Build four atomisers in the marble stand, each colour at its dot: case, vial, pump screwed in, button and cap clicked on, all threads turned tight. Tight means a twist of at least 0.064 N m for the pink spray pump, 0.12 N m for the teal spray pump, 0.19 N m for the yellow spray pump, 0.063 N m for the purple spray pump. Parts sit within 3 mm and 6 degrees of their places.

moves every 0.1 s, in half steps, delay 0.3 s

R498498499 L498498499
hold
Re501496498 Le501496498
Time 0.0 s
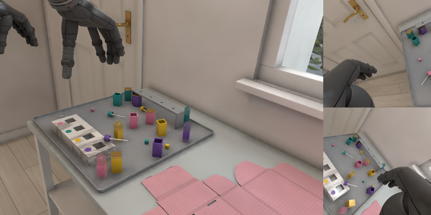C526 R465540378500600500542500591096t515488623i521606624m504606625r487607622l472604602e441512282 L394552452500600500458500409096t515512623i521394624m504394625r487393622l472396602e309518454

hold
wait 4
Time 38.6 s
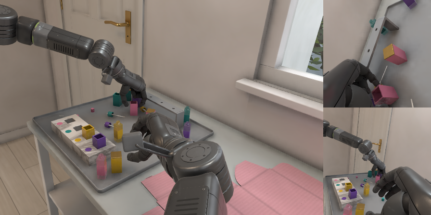C526 R490577364446570547510450586036t515521624i521572625m504572625r488573622l472575609e494555248 L480605470496596526401500487022t515479624i515427625m506456574r490460566l479461560e382537452

Lt500496500i500505500
Lt500497500i500505500
Lt500497500i500505500
Lt500496500i500505500
Lt500497500i500504499l500500499
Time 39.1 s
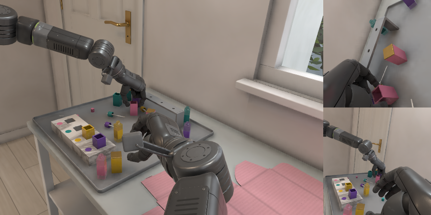C526 R490577364446570547510450586036t515521624i521572625m504572625r488573622l472575609e494555248 L480605470496596526401500487015t515474624i515433625m506456574r490460566l479461560e382537452

Lt501492498i502509497m500500498r500499498l500499498
L498498501t501487496i502514495m500500497r500500497l501500497
Lt501486496i502513496m500500497r500500497l501499497
Lt501485496i502513496m500500497r500500497
Lm500500497r500500497l501499498
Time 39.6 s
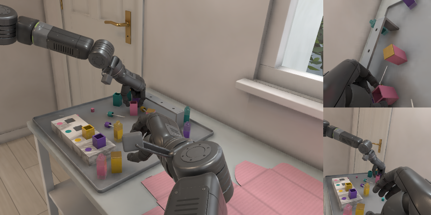C526 R490577364446570547510450586036t515521624i521572625m504572625r488573622l472575609e494555248 L480605470496596526401500487013t515474625i515435625m506456574r490460565l478461559e382537452

Lm500500497r500500497l500500498
hold
Lm500500497r500499497l500500498
L495486497
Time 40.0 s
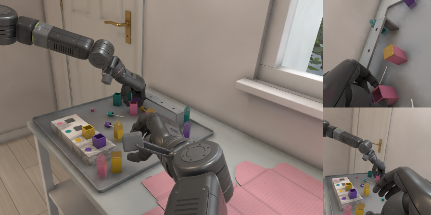C526 R490577364446570547510450586036t515521624i521572625m504572625r488573622l472575609e494555248 L480605470496596526401500487012t515473624i516436625m506456570r490460561l479460556e382537452

L488468495499496498500m500500497r500499498l500499498
L471454483499490498500
L441456466500480500500m500499497r499499498
L420464449500472500500t502485496l500499499e443460511
L408470442500466500500e442464509
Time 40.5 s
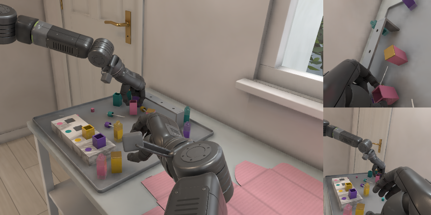C526 R490577364446570546510450586036t515521624i521572625m504572625r488573622l472575609e494555248 L479602469496597526401500486012t515473624i516436625m506456565r490459558l479460553e381536453

L406476440498464501500e446468506
L404482441499462502500
L404486441499462502500
L403488439501464502500
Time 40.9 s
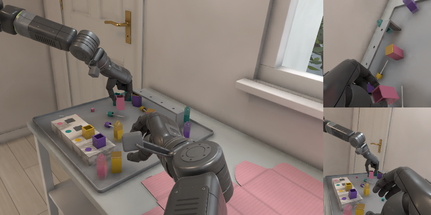C526 R490577364446570547510450586036t515521624i521572625m504572625r488573622l472575609e494555247 L466595461493597525405501470012t515473624i516436625m506455563r490458556l478458551e371529455

L406492440501466502500e471488501
L410498443501468502500e476488502
L423506452499474502500e487494499
L441512464499480502500
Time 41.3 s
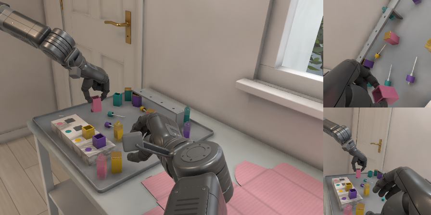C526 R490577364446570547510450586036t515521624i521572625m504572625r488573622l472575609e494555248 L448592449487597522415501448012t515473624i516436625m506455563r490458556l478458551e362526456

L463512479499488502500
L483510490
L495502497500498500500
hold
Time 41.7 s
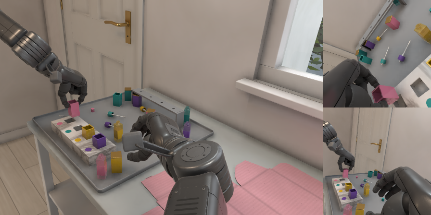C526 R490577364446570547510450586036t515521624i521572625m504572625r488573622l472575609e494555248 L434593440484597519425501434012t515473624i516436625m506455563r490458556l478458551e358525456

hold
L498502499501500504500
L498508501503500505500
L498512501
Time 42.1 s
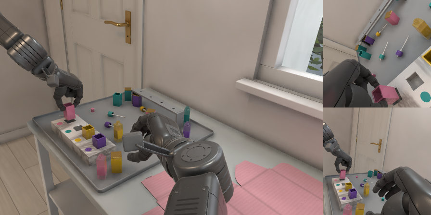C526 R490577365446570546510450586036t515521624i521572625m504572625r488573622l472575609e494555248 L432594439483597519427500432012t515473624i516436625m506455563r490458556l478458551e358525456

L498510501
L496508499
L498508499
L498514501
